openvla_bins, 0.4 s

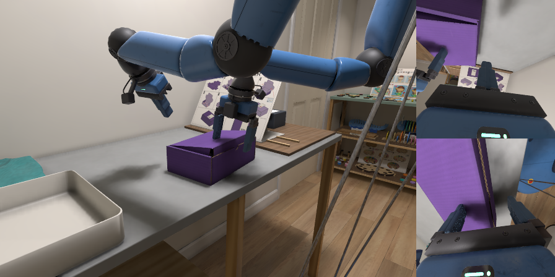R 67 6 736, -14 91 38, 78 34 -53, 94. L -122 -80 764, 33 63 70, -81 -19 56, 0. Base. Camera 311, 0 -96 -28

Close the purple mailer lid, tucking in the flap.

129 140 131 128 127 129 255 133 103 96 128 132 124 0 128 128 128
